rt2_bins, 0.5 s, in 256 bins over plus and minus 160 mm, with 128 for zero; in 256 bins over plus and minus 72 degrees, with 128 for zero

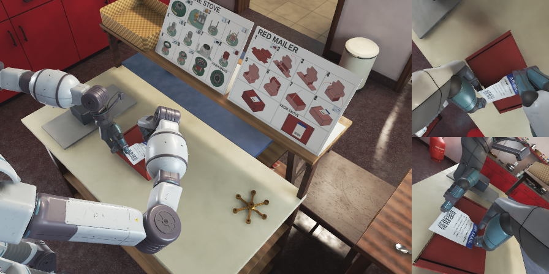R 653 -15 96, 0 2 -100, 11 99 2, 12, tips 23 35 154, 23 81 155, 9 54 93. L 537 7 107, -4 -85 -52, 15 -52 84, 4, tips 21 -40 153, 24 -75 154, 9 -54 93. Base. Camera 85 -883 1302, 47 45 -76, 69 -73 0

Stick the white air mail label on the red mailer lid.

0 128 128 128 128 128 128 232 127 131 127 128 125 127 128 128 128 125 114 98 123 114 148 245 128 128 128 128 128 128 128 128 128 128 128 128
